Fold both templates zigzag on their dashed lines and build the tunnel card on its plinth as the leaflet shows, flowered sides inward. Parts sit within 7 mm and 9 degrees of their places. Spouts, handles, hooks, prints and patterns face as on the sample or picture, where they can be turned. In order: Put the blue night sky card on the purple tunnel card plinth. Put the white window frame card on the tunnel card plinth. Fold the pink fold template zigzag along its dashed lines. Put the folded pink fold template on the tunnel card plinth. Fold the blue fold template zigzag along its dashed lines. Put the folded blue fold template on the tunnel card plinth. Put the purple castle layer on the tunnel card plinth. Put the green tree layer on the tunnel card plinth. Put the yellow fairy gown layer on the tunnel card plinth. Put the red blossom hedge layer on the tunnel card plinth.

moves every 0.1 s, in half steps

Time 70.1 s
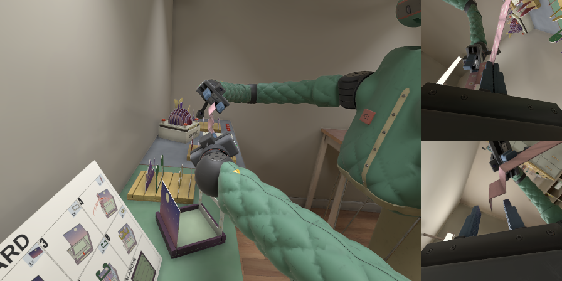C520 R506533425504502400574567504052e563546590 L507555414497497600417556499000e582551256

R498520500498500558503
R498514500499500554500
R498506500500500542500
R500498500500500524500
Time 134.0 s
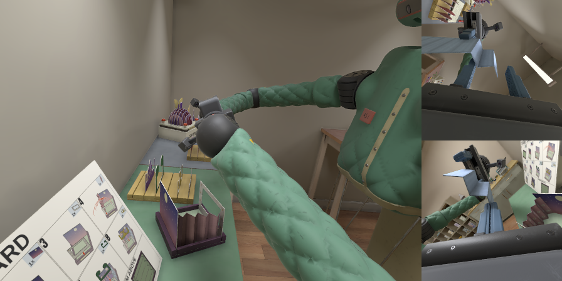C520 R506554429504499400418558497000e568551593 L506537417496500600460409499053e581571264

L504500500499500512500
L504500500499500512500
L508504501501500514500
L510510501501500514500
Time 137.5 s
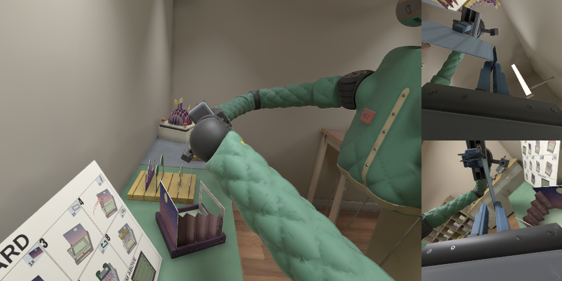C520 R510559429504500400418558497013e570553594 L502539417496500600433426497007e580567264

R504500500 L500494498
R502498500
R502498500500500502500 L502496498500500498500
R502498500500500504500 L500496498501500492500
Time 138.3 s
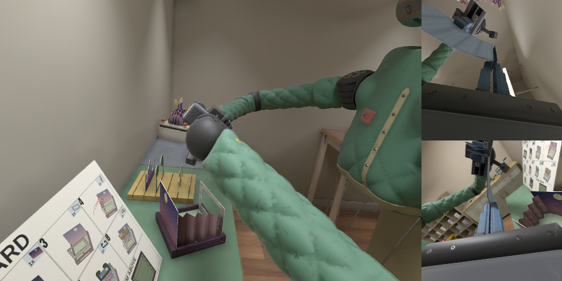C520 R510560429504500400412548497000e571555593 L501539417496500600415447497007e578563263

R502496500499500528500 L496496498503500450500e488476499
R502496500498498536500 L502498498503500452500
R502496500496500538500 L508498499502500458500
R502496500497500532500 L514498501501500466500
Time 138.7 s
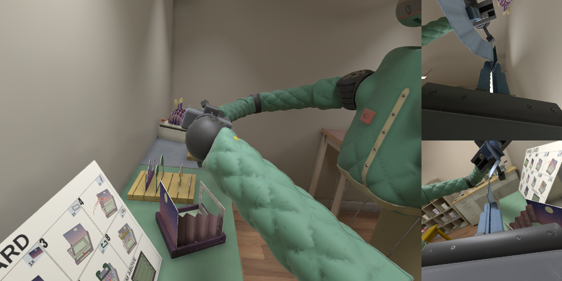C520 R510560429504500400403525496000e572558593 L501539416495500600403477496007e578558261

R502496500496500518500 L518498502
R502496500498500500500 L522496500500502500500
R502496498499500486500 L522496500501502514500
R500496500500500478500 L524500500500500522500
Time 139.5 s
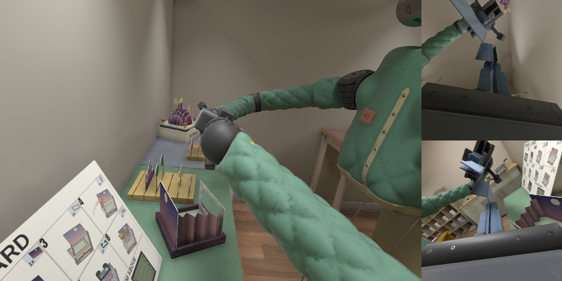C520 R510560429504500400410544497000e571557593 L508541417496500600409458496007e581560260

R502496500501500474500e488488497 L514512499499500526500e505522507
R502498500501500474500 L512516499499500526500
R502496500501500474500 L510516499499500526500
R502496500501500474500 L508518501497500526500
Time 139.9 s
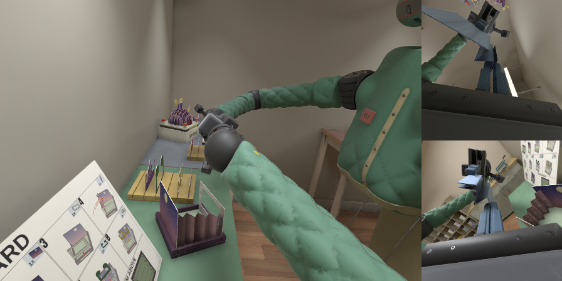C520 R510560429504500400420560497000e570553594 L510545417496500600419442496007e584565260

R502496500500500480500 L506514501498500522500
R502498500499500486500 L504510500499500514500
R502498498499500492500 L502504498499500508500
hold
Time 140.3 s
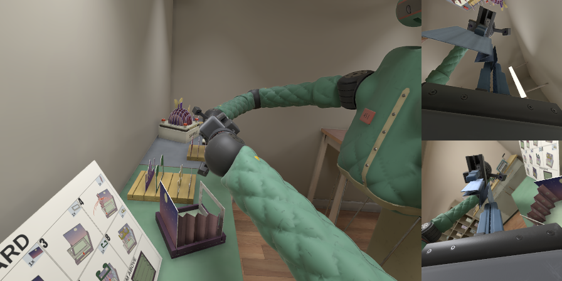C520 R510560429504500400427568497000e570552594 L510547417496500600425434497007e585568261

hold
L504498500
hold
L504496500
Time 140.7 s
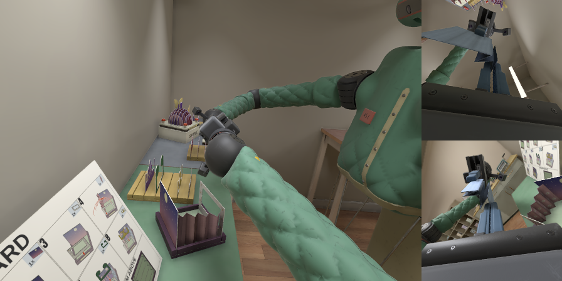C520 R510560429504500400426568497000e570552594 L510547417496500600425434497007e585568261

R504494502 L504494500500502500500
L506490501
R502496500500500502500 L504484500498502498500
R502498500500500504500 L502478498498500496500
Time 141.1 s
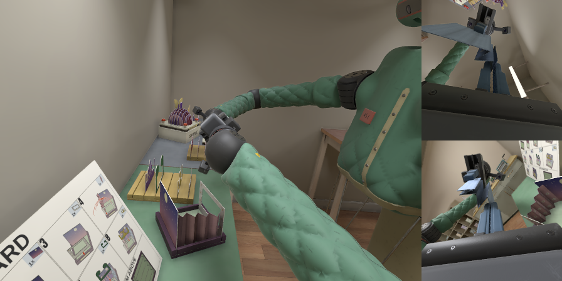C520 R510559429504500400426567497000e570552594 L511545417496500600424435497007e585567261

R502498500499500506500 L500476498498500496500
L496476500498502496500
R502496500500500504500 L494478499498502496500
L494484499
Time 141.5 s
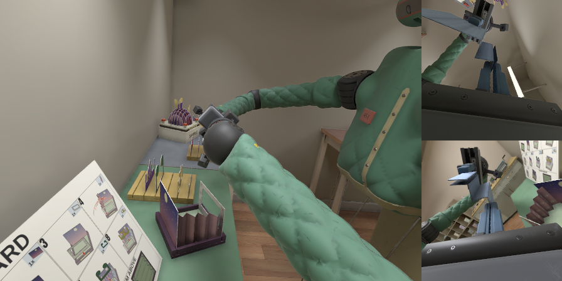C520 R510559429503499400424565497000e570553594 L509540417497501600422437498007e583565261

L496488498500500498500
R504498500500498502500 L500490498499500506510
L502490498498500522507
L504490500498500536508
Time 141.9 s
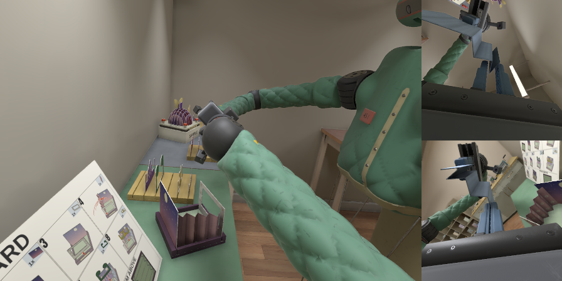C520 R510559429504499400423564496000e570553594 L509539417496501600428430498017e582564261

L504488500497500546500e495524514
L504486500499500550510e494524516
L504486500497502546500
L506488501498502540512
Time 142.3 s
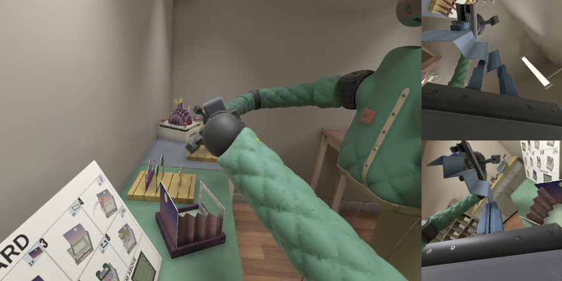C520 R510559429504499400423564496000e570553594 L509537417497501600453412499027e582568263

L508490501499500532500
L504490500501500512513
L496488500501500486500
L492488499502500462508
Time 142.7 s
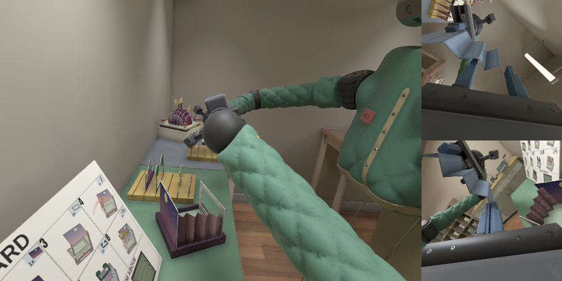C520 R510559429504499400423564496000e570553594 L509535417497500600458409499060e582569264

L496490500501498446500
L502494498502498444510e491468493
L506500499503500454500
L506508501502500480518
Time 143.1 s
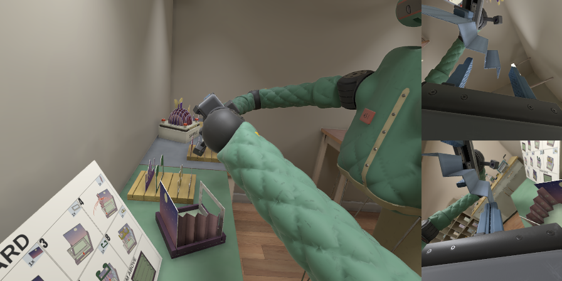C520 R510559429504499400423564496000e570553594 L509535417496500600429430498080e581563261

L504514500499500512500
L502514498499500532500e499526514
L498508500498500536500e497528514
L498504500499500528500
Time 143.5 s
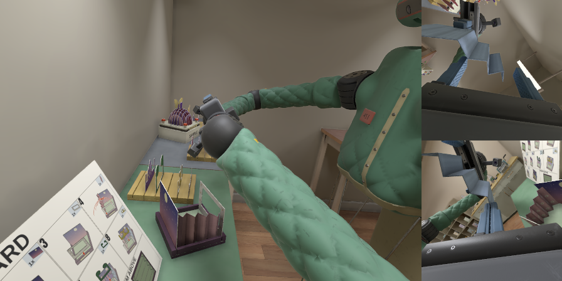C520 R510559429504499400423564496000e570553594 L508538417496501600444417498088e582567262

hold
hold
hold
L504498500499500510500
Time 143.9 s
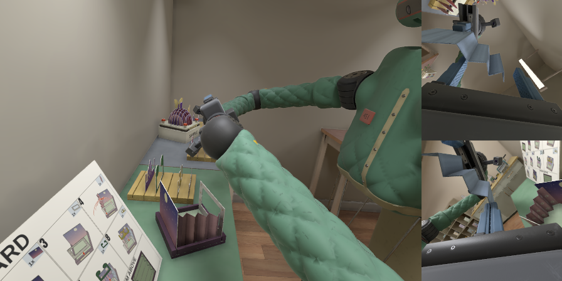C520 R510559429504499400423564496000e570553594 L508538417496500600447415498088e582568263

L506500501498500522500
L508500501497500526500
L508502499498500524497
L510506499498500520497
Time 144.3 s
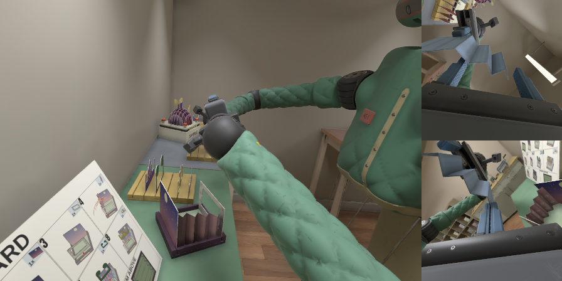C520 R510559429504499400423564496000e570553594 L509539417496502600463407500088e583571263

L510510501500500516497
L508506501501500514497
L502502500499500514495
L496496500498500522500
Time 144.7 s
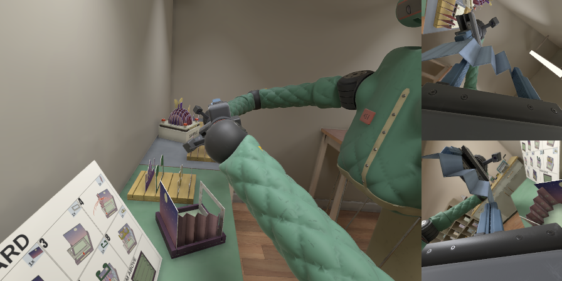C520 R510559429504499400423564496000e570553594 L510540417496502600474403500080e584574264

L492498499499500530491e492520517
L496502500501500512500
L500508500501500490491
L506510499500500480500
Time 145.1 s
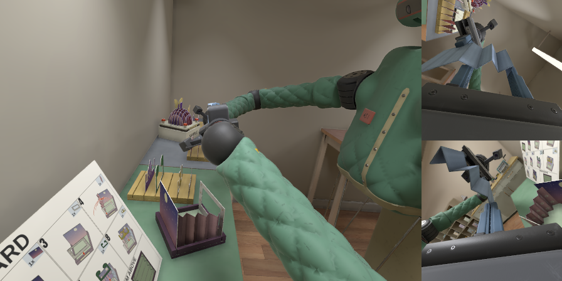C520 R510559429504499400423564496000e570553594 L509542417496501600478402500062e584575265

L508510499500500480490
L508510499500500478500
L506510501502500476489
L502510500503500472500
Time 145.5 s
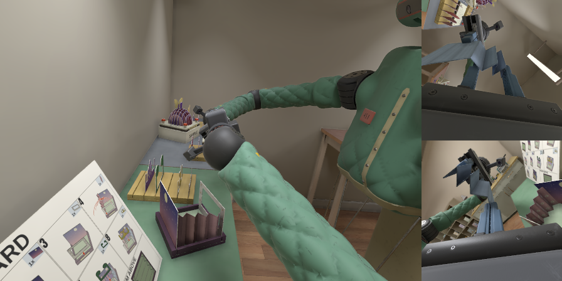C520 R510559429504499400423564496000e570553594 L510544417496501600462408499041e585574264

L500512500501500470489
L500512500501500468500
L500512500501498466490
L500512498502498462488e494486497
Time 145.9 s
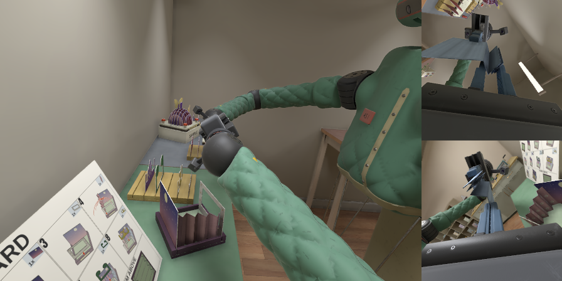C520 R510560429504499400423564497000e570553594 L509548417496501600440420498020e585573263

L502512498502500462490
L502508498500500476490
L500502500499500492492
L500498500498500500493
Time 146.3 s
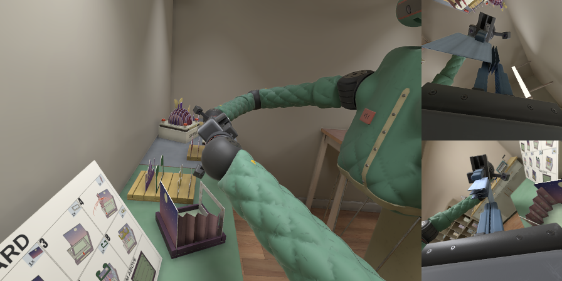C520 R510560429503499400423564497000e570553594 L509549417496501600429430498014e585570262

L500498500498500502493
L500500498500498502493
hold
hold
